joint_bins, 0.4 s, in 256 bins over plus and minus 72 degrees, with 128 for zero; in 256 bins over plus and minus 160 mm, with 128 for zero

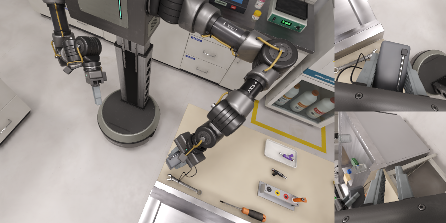R joints 19 -6 -51 126 -29 -98 -59, 402 104 224, 60 43 -67, -37 -60 -71, 19. L joints 107 77 -123 105 -49 6 -99, 487 475 190, 31 -28 -91, -61 -79 3, 40. Torso joints 867. Camera 704 425 907, -49 -7 -87, -37 92 13

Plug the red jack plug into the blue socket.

128 128 128 128 128 128 128 45 118 137 124 115 140 144 89 70 128
